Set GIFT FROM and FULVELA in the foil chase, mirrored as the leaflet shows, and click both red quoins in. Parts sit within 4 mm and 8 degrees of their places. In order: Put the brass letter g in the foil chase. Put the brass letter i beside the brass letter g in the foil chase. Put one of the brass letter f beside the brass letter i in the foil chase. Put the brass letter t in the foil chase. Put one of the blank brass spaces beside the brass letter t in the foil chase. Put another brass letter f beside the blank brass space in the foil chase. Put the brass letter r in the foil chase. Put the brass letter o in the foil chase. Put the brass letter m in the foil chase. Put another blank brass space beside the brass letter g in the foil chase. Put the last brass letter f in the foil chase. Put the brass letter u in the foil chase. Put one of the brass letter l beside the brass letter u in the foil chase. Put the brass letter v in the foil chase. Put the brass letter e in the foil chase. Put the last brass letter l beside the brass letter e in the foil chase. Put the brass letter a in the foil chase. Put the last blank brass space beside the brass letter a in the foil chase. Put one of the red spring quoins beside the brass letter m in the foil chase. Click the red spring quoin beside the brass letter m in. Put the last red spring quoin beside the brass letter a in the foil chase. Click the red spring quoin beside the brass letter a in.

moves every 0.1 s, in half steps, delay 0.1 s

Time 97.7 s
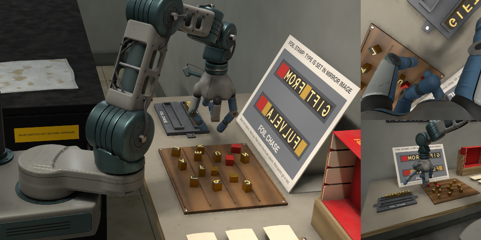C525 R527675617500600500600500510024t500478657i625500637m500522657r524500598e487583566

R530498376498508501500
R529500379498506501500
R530500383498506501500
R528506393500508500500
R523512410
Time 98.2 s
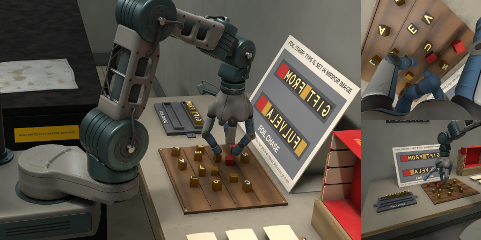C525 R535675585500600500600500503024t500478657i625500637m500522657r524500598e483580547

R515514437498504501500
R508512461
R505508484
R502502495
hold
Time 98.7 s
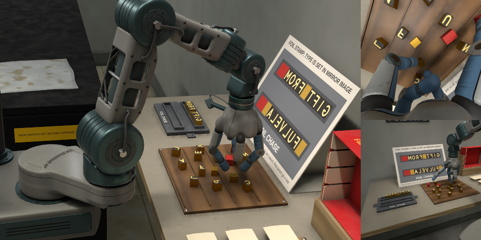C525 R538678572499600500600501501024t500478657i625500637m500522657r524500598e483580541

hold
R500500500
R500502500
R500516500
R500530500500498500500
R500530500
R500518500
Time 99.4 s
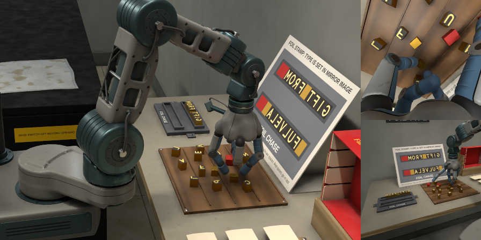C525 R538681572499600500600501501024t500478657i625500637m500522657r524500598e484580541

R500508500
hold
hold
hold
Rt500504500m500494500
hold
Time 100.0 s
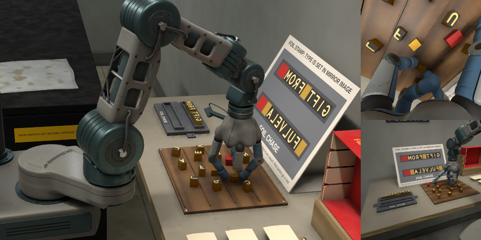C525 R538684573499600500600501502024t500478657i625500637m500522657r524500598e485581542

hold
Rm500496500
Rt500502500m500495499
Rt500503500m500493499
Rt500504500m500493498
Rt500505499m500492497
Rt500505498m500492495
Rt500506497m500493495
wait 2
